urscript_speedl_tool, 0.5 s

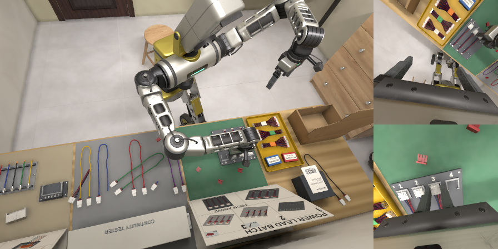R 297 882 317, 0 100 0, -98 0 -21, 23. L 434 609 554, 0 100 0, -79 0 -61, 110. Base. Camera 914, 7 88 47, 100 -8 0

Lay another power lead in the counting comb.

speedl(in_tool([-0.001, -0.001, 0.011, 0.00, 0.00, 0.00]), a=5) # right
rq_move(254) # right
speedl(in_tool([0.000, 0.000, 0.000, 0.00, 0.00, 0.00]), a=5) # left
rq_move(0) # left
set_base([0.000, 0.000, 0.000])
